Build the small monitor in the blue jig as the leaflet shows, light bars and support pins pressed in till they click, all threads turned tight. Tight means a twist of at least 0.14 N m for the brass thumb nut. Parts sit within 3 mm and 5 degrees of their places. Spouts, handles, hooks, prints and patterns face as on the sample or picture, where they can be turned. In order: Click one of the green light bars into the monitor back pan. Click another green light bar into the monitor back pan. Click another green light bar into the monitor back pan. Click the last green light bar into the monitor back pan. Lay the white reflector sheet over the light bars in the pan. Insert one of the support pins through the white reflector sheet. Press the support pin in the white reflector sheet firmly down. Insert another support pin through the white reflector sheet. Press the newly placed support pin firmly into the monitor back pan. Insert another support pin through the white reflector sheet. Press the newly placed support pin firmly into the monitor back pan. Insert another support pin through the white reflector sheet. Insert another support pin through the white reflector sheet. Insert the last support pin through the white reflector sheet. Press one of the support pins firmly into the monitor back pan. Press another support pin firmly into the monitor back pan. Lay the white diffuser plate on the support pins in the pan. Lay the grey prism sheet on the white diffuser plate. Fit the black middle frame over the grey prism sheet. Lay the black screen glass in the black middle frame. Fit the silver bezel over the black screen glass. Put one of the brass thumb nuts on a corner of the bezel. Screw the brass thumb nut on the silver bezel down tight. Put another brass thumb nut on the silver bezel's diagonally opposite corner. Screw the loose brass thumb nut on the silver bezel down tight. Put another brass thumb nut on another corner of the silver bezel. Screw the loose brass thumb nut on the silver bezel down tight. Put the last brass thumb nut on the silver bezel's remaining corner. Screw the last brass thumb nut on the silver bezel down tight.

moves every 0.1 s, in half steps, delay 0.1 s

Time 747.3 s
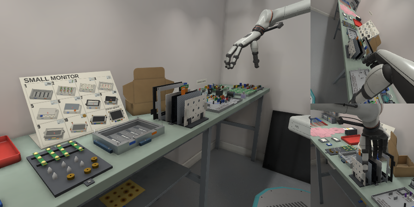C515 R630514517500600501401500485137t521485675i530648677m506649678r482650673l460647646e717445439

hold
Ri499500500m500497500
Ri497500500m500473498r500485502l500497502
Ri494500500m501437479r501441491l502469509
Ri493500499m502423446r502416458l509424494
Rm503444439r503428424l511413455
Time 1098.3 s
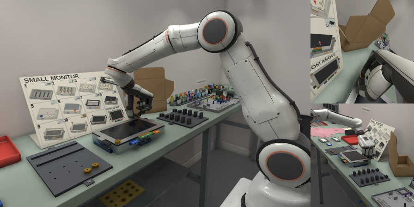C515 R480573466502600505564495576004t524548654i526583657m509564589r485561579l469559572e544487377

R500498497497570498500
R500498497498564499500
R500498497498558499500t501503499i500496498
R498498499498552499500t500501500i500499500
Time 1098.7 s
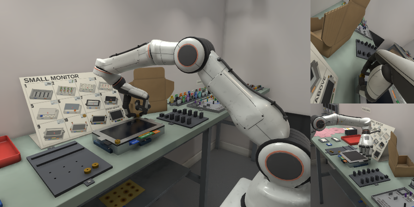C515 R480573466505600503594495532004t524548654i526583657m509564589r485561579l469559572e531501388

R500498497498536499500t500499500i500501500
R500500497498504499500t500499500
R502500497499472502500t500498500i500501499
R504498498499452502500t500497500i500502500
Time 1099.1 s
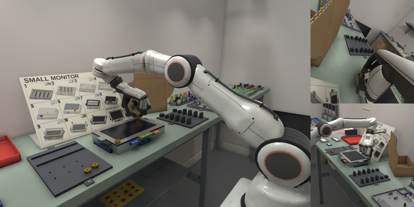C515 R479573466506600501599494509006t524547654i526585657m509564589r485561579l469559572e525511394

R503496500500442500500t500495500i499505500m500499503r500499502l500499502
R501498498502436501500t500497500m500499508r500498506l501498505
R501496498502430501500i499503499m500499508r500498505l500498504
R503496500502424501500m500500509r500498509l501498507
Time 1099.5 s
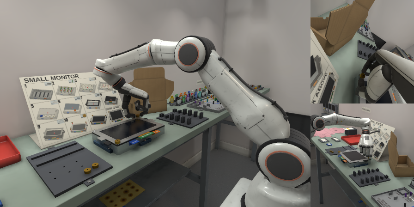C515 R480573466505600503587494548012t524543654i525589657m509563592r486560582l469558574e534497385

R504498498502418501500m499500508l501500505
R504496498500414503500m499499507r500499507l501500504
R503496500500414503500t500500501m500500503r500500503l501500502
R503498500500414503500m500500502r500500503l500500502
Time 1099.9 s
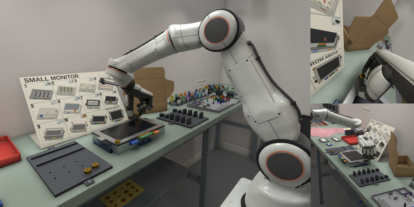C515 R480573466503600505544494590012t524543654i525591656m509562603r486558591l469557581e549483374

R504498501502418504500l500500502
R504498501502426504500l501500502
R503498500500434503500l501499501
R503498500500442503500l501499501
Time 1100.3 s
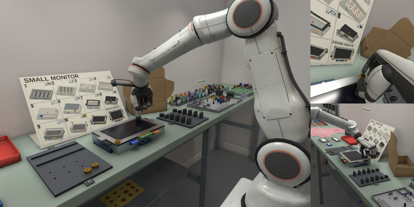C515 R480573467500600506484495599012t524543655i525591656m509562605r486558594l469556584e564477368

R504498501500452503500
R503498502500460503500
R503498502500464503500
R503498502500466503500t500499500
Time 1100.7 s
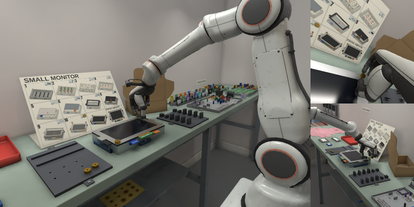C515 R480573467498600505449495586012t525544655i525591656m509562605r486557594l470555585e568476367

R502498501500466503500
R502498501500464503500
R502498501499464502500
R502498501499462502500
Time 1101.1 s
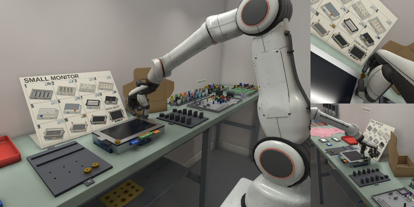C515 R480573467497600505428494569012t525543654i525591656m509562605r486557594l470555585e569476369

R500498500499458502500
R500498500499454502500
R500498500499448502500
R499498502499440502500
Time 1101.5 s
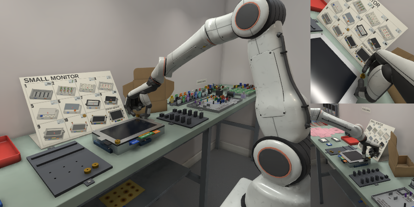C515 R479573467496600504410495543012t524543654i525591656m509562605r486557594l470555585e568477374

R500498503499432502500
R500498500496424502500
R500498500496420502500t500502500i500498500
R500500500497422500500t500505500i501495500
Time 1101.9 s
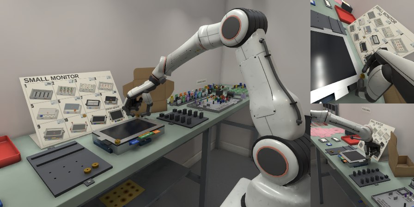C515 R479573467495600502400495494013t524543655i525591656m509562605r486557594l470555585e563483386

R500500500497432500500
R500500500497460500500i501495500
Rt500497500i500495500
R501498496498498499500i500495500
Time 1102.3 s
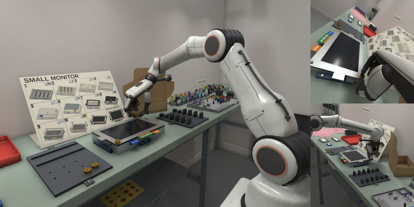C515 R479573467494600499414495450006t525547655i526586657m509562605r486557594l470555585e557493400

Rt500500499i500499499
R501500498498500499500t500504499i500498498m500500497r500500497l500501498
R503498500498518499500t501506498i501496497m500500495r500500496l501500496
R503498500500546500500r500500496l501501496
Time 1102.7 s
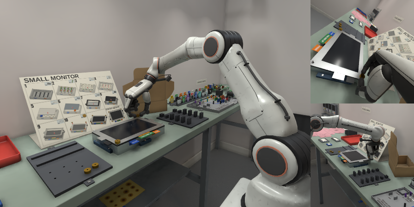C515 R479574467495600498414495449007t525545654i525584656m509562604r486557594l470556584e556493400

R504496498502568501500t500505498i501495498m500500495r500500496l501501496
R504496498502578501500t500505499m500500496r500500496l501501496
R504496498502580501500m500500496r500501496
R504496498503574502500t501505499i500495499m500500496r500501496l500501497
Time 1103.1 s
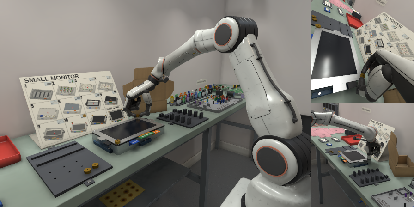C515 R479574467495600499401495484004t524547653i526583656m509562599r486557589l470557579e563484388

R504496498504568501500m500500496r500501496l500501497
R504496498504560501500i501495498m500500496r500501496l500501497
R504496498503550500500m500501496r500501496l500501497
R504498498503544500500
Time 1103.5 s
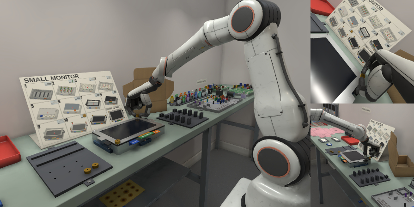C515 R479573467495600502410495543004t524548654i525583656m509562593r486558583l470558575e568478375

R502498497503540500500m500502498r499502498l500501498
R502496497503538500500
R502498497503534500500
R502498497503534500500t502505498m500500499r500501499
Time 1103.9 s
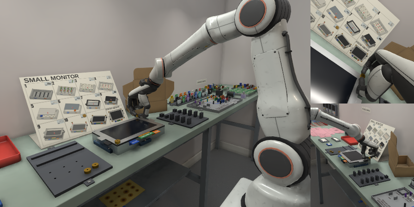C515 R480573467495600503425494566004t524548654i526583656m509564590r486560580l469559573e569476369

R502496497501534498500
R502498497501534498500
R502498497501538498500
R502498497501542498500
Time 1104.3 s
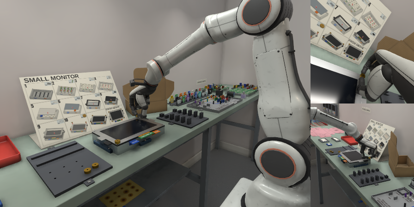C515 R480573467496600504447494585004t524548654i526583656m509564589r486561580l469559572e569475367

R501498496501550498500
R501496496501560498500
R502496497502568497500
R501498496502576497500
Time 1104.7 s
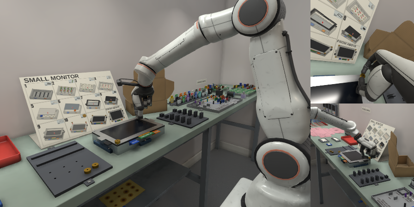C515 R480573467498600505483495598004t524549654i526584656m509564589r486561580l469559572e565476367

R501498496501584498500
R500498497501586498500
R500498497500586497500
R500498497500584497500
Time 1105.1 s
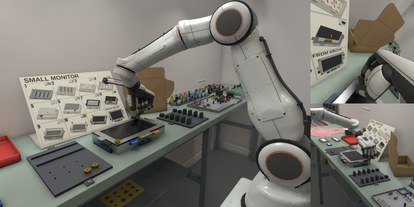C515 R480573466500600506542495591004t525548654i526584656m509564589r486561580l469559572e551482373

R498498496500580497500
R498498496498576496500
R500498497497570498500
R500498497498564499500
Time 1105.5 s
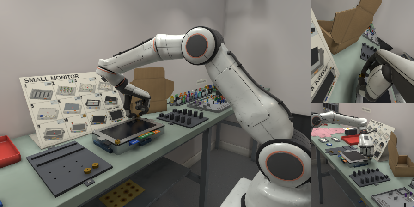C515 R480573466504600504586494550004t525548654i526584657m509564589r486561580l469559572e535495384

R500498497498556499500t500502499i500497499
R500498497498546499500t499500500i500500501
Rt500499500i500501500
R501500498499490502500t500498500i500502499
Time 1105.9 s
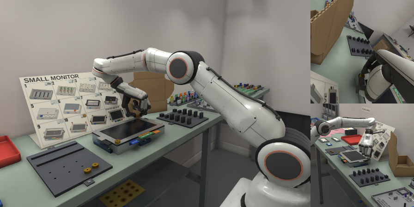C515 R480573466506600502599494510005t525548654i525584657m509564589r486561580l469559572e526510394

R504500498500464500500t501497500i500502499
R504498498500448500500t500497500i500502500
R503496500500440500500t500497500i500504500m500500501r500500501l500500501
R503496500502432501500i499503500m500499507r500497504l500499502
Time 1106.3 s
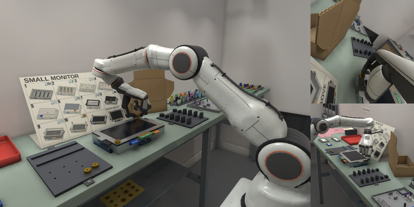C515 R480573466506600502595494530009t525545654i525587657m509564589r486561580l469559572e530503389

R503496500502428501500m500497511r500497509l501497508
R503496500500422503500m500497511r500499506l501498505
R503498500500418503500m500499508r500499504
R504496498500414503500m500500503r500500503l500500502
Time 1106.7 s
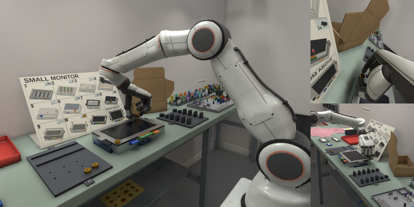C515 R480573466504600504566494575011t525543654i525590657m509561599r486558587l469557578e542488378

R503496500500414503500m500501502
R503496500502412504500r500500503l500500502
R503498500502420504500m500501502r500500503l501500502
R503496500502428504500m500501502r500500503l501500502
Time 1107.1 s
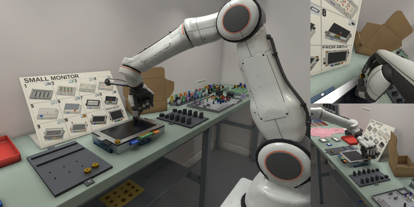C515 R480573467502600505507495600011t525543654i525590657m509561603r486558590l469557580e559478370

R503496500500438503500l501500502
R503496500500446503500r500500502l500500502
R502496501500454503500m500500501l500499502
R503496502500460503500
